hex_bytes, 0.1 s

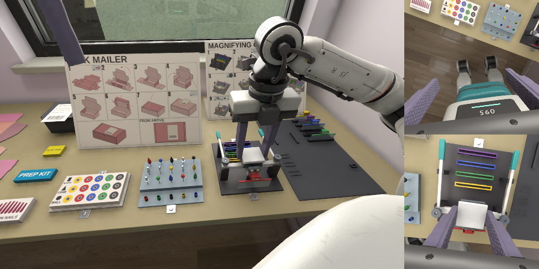R 127 326 317, 3 100 3, 100 -3 7, 53. L -151 30 96, 0 100 0, 84 0 55, 128. Base. Head -33 40. Camera 416, 0 64 77, 100 0 0

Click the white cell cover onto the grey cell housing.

8028038187FA80B7F7A92800800800800800800000800800800800800
